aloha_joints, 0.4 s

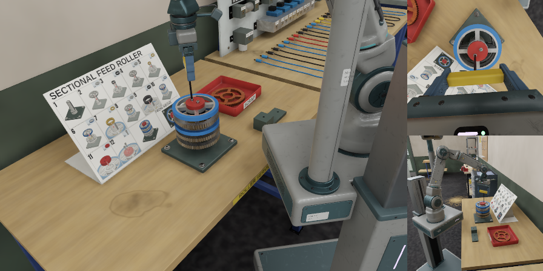R joints -93 19 -37 105 13 60 137, 271 408 281, 0 0 -100, -100 -6 0, 89. Torso joints 564. Base. Camera -597 430 682, 80 -4 -59, -11 -99 -7
[-1.629, 0.326, -0.654, 1.834, 0.231, 1.055, 2.399, 0.81, 0.564, 0.000, 0.000, 0.000]

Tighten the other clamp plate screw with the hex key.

[-1.597, 0.306, -0.613, 1.816, 0.201, 1.083, 2.223, 0.72, 0.564, 0.000, 0.000, 0.000]
